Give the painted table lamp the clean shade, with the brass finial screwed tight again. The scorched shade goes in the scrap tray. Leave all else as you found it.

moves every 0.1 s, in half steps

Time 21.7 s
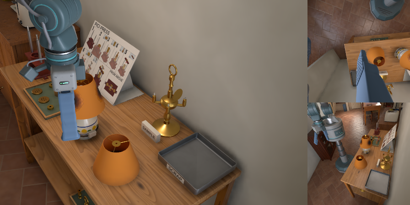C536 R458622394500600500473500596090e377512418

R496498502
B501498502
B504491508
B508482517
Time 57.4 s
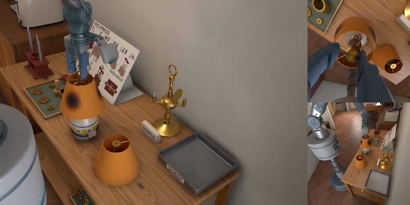C536 R443665506500600500585500447042e425521455

R500496497500504500500
R501496493500524500500
R501496488500548500500
R496498482500580500500
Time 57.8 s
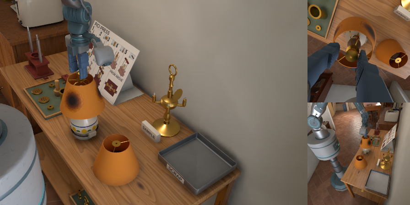C536 R444665505500600500571500429042e425521455

R491498483500602500500
R486498486500614500500
R482498494500616500500
R481498498500616500500
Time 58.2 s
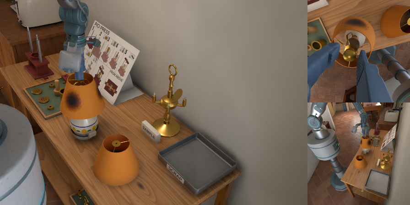C536 R441665503500600500498500400042e424520454

R482498501500616500500
R482496504500616500500
R484496508502616501500
R489496511502616501500
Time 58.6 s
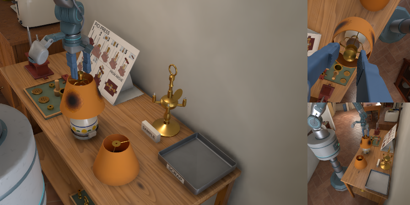C536 R437665505500600500425500434042e421520455

R493498515502614501500
R500498513500594500500
R502498507500568500500
R503498502500536500500
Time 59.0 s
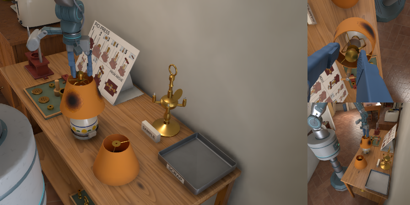C536 R437665507500600499401500485042e421521456

R503498500
R502498497
R502496497502500501500
hold
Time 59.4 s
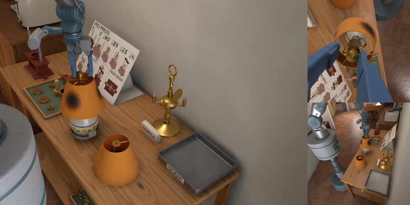C536 R437665508500600500400500491042e421521456

hold
R500498497500500500460
R500498497500500500460
R500498497500498500460
hold
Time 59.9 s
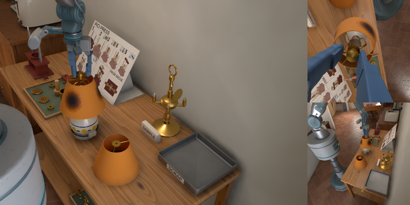C536 R437665508500600500400500491026e421521456

R501498496501500498474
hold
R498498496501496498500
R499500494500478500500
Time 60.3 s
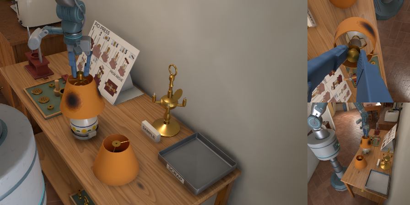C536 R437665508500600500400500491025e421521456

R502500491500456500500
R503502490500428500500
R506502487501406498500
R507500488501396498500
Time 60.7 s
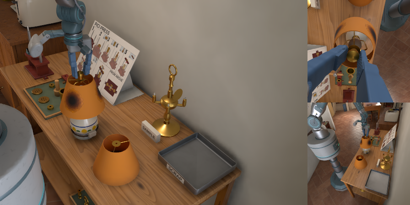C536 R438665506500600500411500455025e422521455

R509500489500394500500
R510500490500392497500
R512500491500392497500
R512500494501392498500
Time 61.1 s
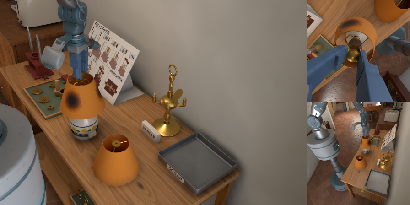C536 R440665505500600500475500403025e423520455

R511500496500392500500
R511500499501392498500
R510500500501396498500
R509498502501414498500
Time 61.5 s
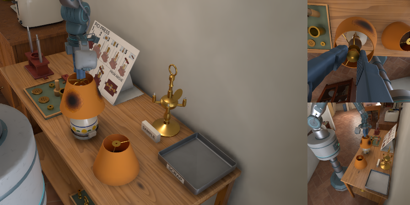C536 R442665505500600500541500409025e424521454

R507496501500436500500
R503492500500466500500
R501490498501488498500
R500490497501498498500
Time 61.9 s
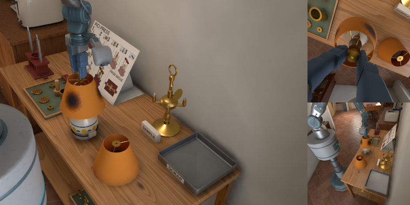C536 R443664506500600500572500431025e424521454

hold
hold
hold
R500492497
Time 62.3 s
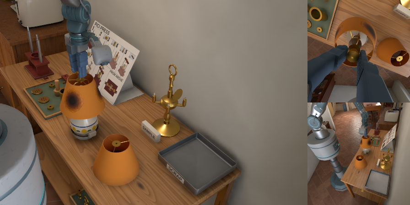C536 R443664506500600500572500431025e424520454

R501482498
R506464499
R513452503
R535456510500502500500
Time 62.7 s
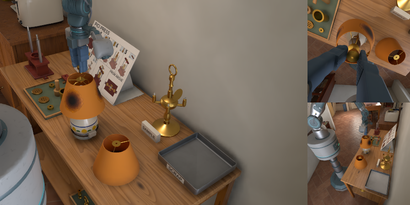C536 R445657506500600500572500431025e424517451

R559474522500504500500
R582512532499506502500
R592548535500506500500
R589576532
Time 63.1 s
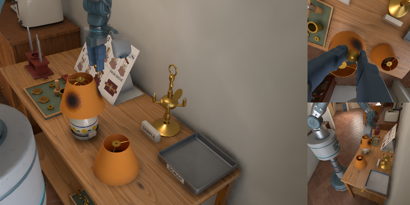C536 R461661513499600499570500428025e432524454

R579588529501504498500
R567598525502506497500
R561604523502506497500
R552610521504506498500
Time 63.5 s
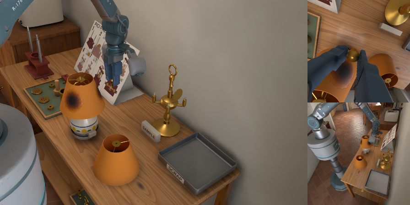C536 R473679518500600499567499426025e443543463

R545614518503506500500
R536620513
R530622511501504498500
R522624507502506497500
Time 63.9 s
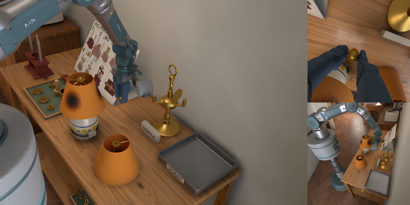C536 R482707522499600499564500424025e451566470

R515620504502506497500
R507612501
R503596500501504498500
R500572500
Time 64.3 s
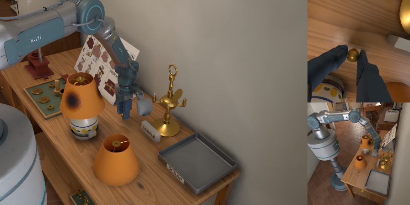C536 R484727523500600499562500422025e453587472

R497548500
R496526499
R497510498
R500502497
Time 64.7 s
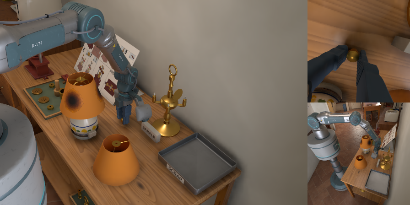C536 R484734523500600500562500421025e453595472

hold
hold
R498498499500500500517
hold
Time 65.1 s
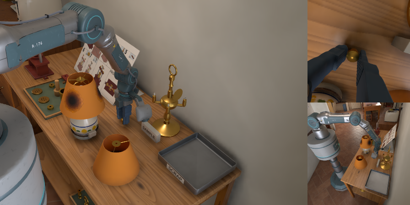C536 R484734523500600500562500421033e453595472

hold
hold
R500494497
R501492496
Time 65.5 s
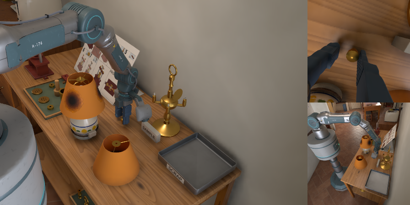C536 R484734523500600500562500421042e453595472

R502480494
R502460494
R502434494503506500500
R501412496503518502500
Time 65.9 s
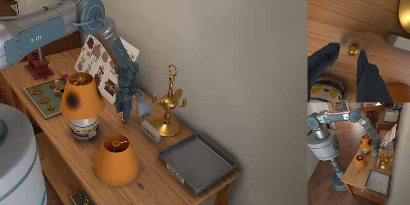C536 R485727522500600501561500421042e453587472

R495396496505538504488
R492384497506564505500
R488380496509584505500
R482378494512594504500
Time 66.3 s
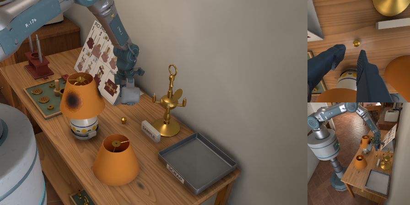C536 R483705522499600506525506403030e452565468

R472380490514598501500
R464382487513598500500
R458392482511592499500
R455410482508582496500
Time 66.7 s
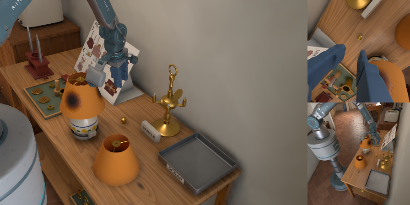C536 R477682520507599515458516411030e444540461

R452422480507576495500
R451434479505570494500
R446444475506568492500
R443452473506566492500
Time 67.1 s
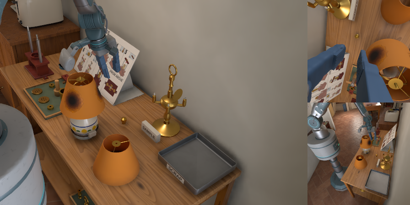C536 R467668516519597513421523443030e432527457

R438462472505568491500
R434474468502572491500
R436488468502568491500
R450498473502554494500
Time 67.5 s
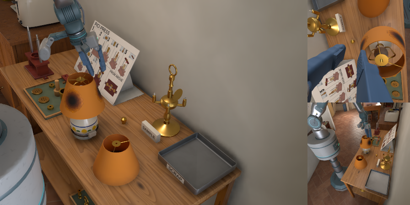C536 R452663509530595503405530492030e420521456

R468506480501536496500
hold
R498500493500504500500
hold
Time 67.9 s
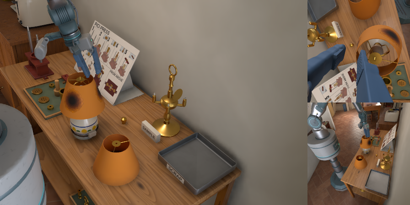C536 R450664508532595499405532502030e417522458

hold
R501510498
R504522498
R510536497
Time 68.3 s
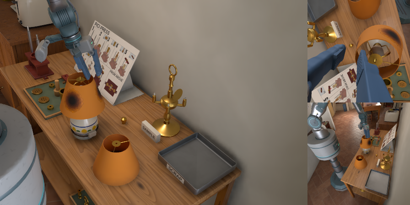C536 R450667508531595499405531502030e418523459

R512544497
R514542496
R514532496
R510518497
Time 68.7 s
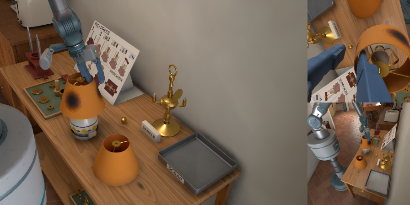C536 R453675507531595499405531502030e420529463

R505508497
hold
hold
hold
R500498497500502500470
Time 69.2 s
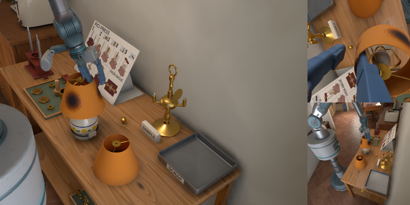C536 R453676507531595499405531502030e421530464

hold
R500498497500500500500
hold
hold
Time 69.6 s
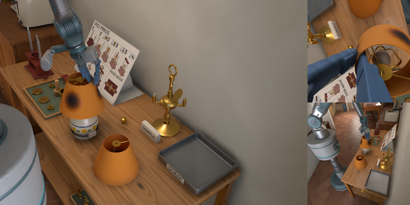C536 R453676507531595499405531503005e421530464

hold
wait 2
R500494497
R500488497
R498474496
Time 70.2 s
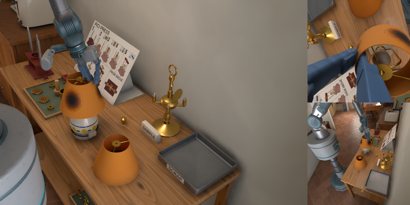C536 R453675507532595499405532503004e421530464

R498458496
R498432496
R498412496
R501396496
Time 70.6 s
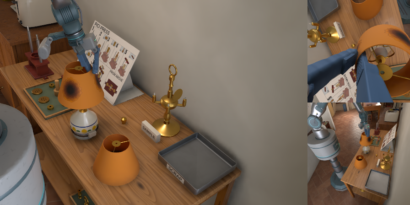C536 R453661507532595500405532503004e419522457

R501392496
R501390496
R500398497
R500422497
